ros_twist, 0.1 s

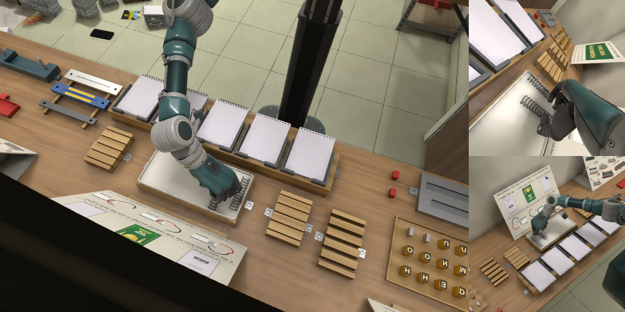R 656 -70 71, 17 0 -99, -7 100 -1, 15, tips 17 25 106, 17 68 108, 7 43 74, -10 40 66, -22 40 59. Base. Camera 935 83 817, -46 -18 -87, -38 93 1

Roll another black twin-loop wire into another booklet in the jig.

twist: {linear: {x: -0.004, y: -0.006, z: -0.017}, angular: {x: 0.01, y: 0.00, z: -0.05}}
gripper: {position: 0.016}
thumb: {thumb_x: 0.000, thumb_y: 0.000, thumb_z: 0.000}
index: {index_x: 0.000, index_y: 0.000, index_z: 0.000}
middle: {middle_x: 0.000, middle_y: 0.000, middle_z: 0.000}
ring: {ring_x: 0.000, ring_y: 0.000, ring_z: 0.000}
little: {little_x: 0.000, little_y: 0.000, little_z: 0.000}
cmd_vel: {linear: {x: 0.000, y: 0.000}, angular: {z: 0.00}}
